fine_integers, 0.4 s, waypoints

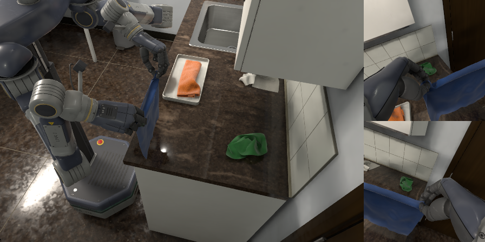R 450 -247 1191, 23 40 -89, 97 1 26, 0, tips 17 46 121, 23 57 125, 6 53 123, -10 43 56, -22 41 51. L 448 -42 1193, 24 -38 -89, -97 -2 -26, 0, tips 17 -44 122, 23 -54 125, 7 -55 124, -10 -43 56, -22 -42 51. Base. Camera 658 -655 1761, -11 61 -79, 97 23 3
45031,-24704,119146,-20252,-21505,-7023,0,1665,4592,12143,2329,5656,12486,643,5331,12343,-1002,4306,5588,-2170,4146,5107,44801,-4202,119348,20576,-21351,6986,0,1672,-4407,12182,2291,-5417,12465,658,-5495,12449,-1001,-4322,5579,-2189,-4184,5094,0,0,0

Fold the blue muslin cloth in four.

45289,-25206,117732,-20254,-21510,-7017,14,1653,5370,11829,2247,4979,12262,608,4882,12128,-1015,4335,5567,-2129,4145,5108,45105,-4631,117588,20580,-21359,6976,0,1696,-5274,11839,2175,-4845,12245,570,-4932,12119,-1013,-4350,5563,-2151,-4183,5091,-15,2,-1
